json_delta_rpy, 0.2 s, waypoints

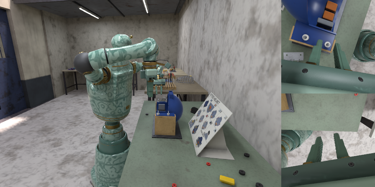R 456 -360 1131, 0 0 -100, 50 -87 0, 27. L 353 192 984, 16 -42 -89, -93 -36 0, 27. Base. Camera 689 -1061 1327, -36 90 -26, 93 37 -2

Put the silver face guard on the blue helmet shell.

{"right": {"position": {"x": 0.2, "y": 0.6, "z": -0.5}, "rotation": {"roll": 0.1, "pitch": -0.3, "yaw": -0.4}}, "left": {"position": {"x": 16.0, "y": 21.8, "z": 28.0}, "rotation": {"roll": 2.3, "pitch": 1.0, "yaw": 9.0}}, "base": {"forward": 0.0, "left": -0.1, "turn_left": 0.0}}
